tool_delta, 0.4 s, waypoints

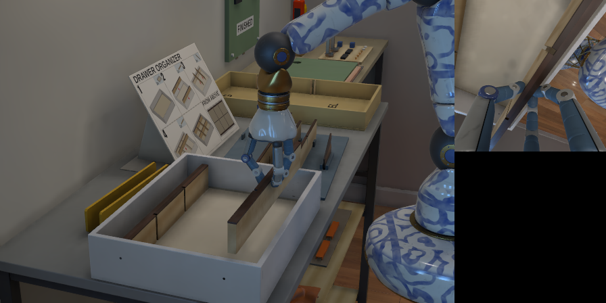R 85 543 1244, 0 100 0, 94 0 -35, 8, tips 0 -18 145, 5 8 142, -5 8 142. Camera 696, 0 36 93, 100 0 0

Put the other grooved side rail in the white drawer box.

R500500536500500500518t500532479i474480472m527479471
